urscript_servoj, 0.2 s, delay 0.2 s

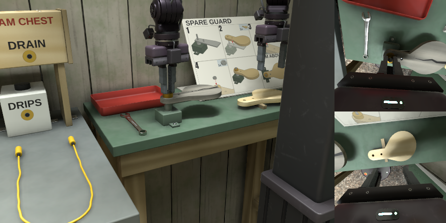R joints 55 69 -88 117 -67 -25 133, 331 -276 137, 0 0 -100, 1 -100 0, 70. L joints 92 8 -138 102 -43 -7 -172, 361 59 99, 0 0 -100, 14 -99 0, 13. Torso joints 946. Base. Camera -378 377 330, 86 -37 -35, -40 -92 -2
servoj([0.9630, 1.2000, -1.5382, 2.0463, -1.1649, -0.4331, 2.3163]) # right
rq_move(93) # right
servoj([1.6081, 0.1418, -2.4061, 1.7749, -0.7455, -0.1159, -3.0060]) # left
rq_move(224) # left
set_torso([0.946])
set_base([0.000, 0.000, 0.0000])

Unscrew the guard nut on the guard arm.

servoj([0.9636, 1.1990, -1.5378, 2.0458, -1.1663, -0.4326, 2.3172]) # right
servoj([1.5647, 0.1823, -2.3518, 1.7639, -0.7985, -0.1431, -2.7613]) # left
rq_move(255) # left
set_base([0.000, 0.000, 0.0003])
